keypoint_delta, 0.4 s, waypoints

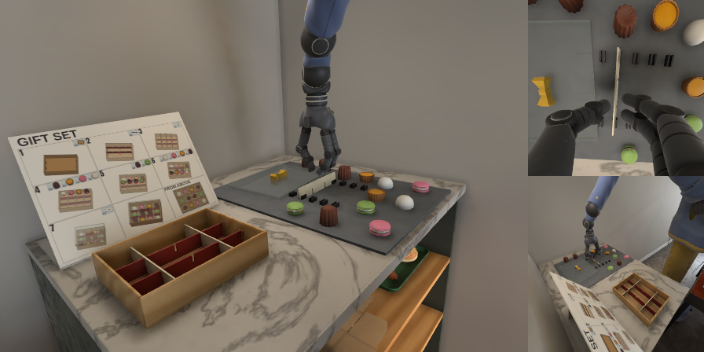R 140 278 936, 0 100 1, 72 1 -69, 16, tips 0 -20 177, 15 18 178, -15 19 178. Base. Camera 1225, -2 30 95, 100 6 0

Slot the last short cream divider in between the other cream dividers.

R499550501503500496496500502t500501500i500500500m500500500 B500500500
